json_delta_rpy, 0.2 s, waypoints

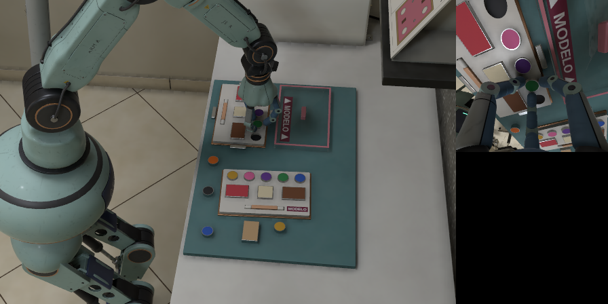R 436 93 38, 0 0 -100, 51 -86 0, 27, tips 0 -21 147, 18 11 147, -19 11 146. Base. Camera 344 -1212 1408, 1 66 -75, 100 -4 -3

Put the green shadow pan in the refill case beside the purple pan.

{"arm": {"position": {"x": -0.1, "y": 0.0, "z": -0.1}, "grip": 0.22, "thumb": {"thumb_x": 0.0, "thumb_y": -2.7, "thumb_z": 0.0}, "index": {"index_x": 1.5, "index_y": 1.0, "index_z": 0.0}, "middle": {"middle_x": -1.5, "middle_y": 1.0, "middle_z": 0.0}}}
